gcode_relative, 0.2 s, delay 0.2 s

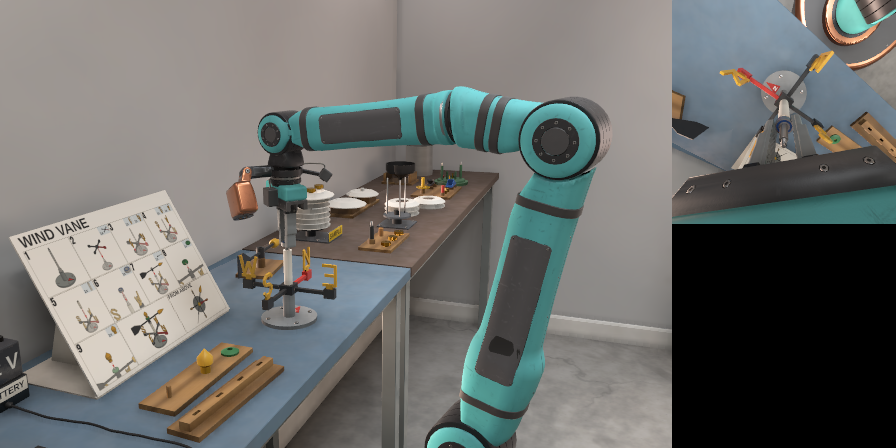R 478 -31 977, 0 0 -100, -83 56 0, 23. Camera -247 1070 1340, 47 -85 -24, -88 -48 -1

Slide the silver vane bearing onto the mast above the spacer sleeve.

G91 G1 X0.0 Y0.0 Z0.0 A0.0 B0.0 C0.0 S0.3
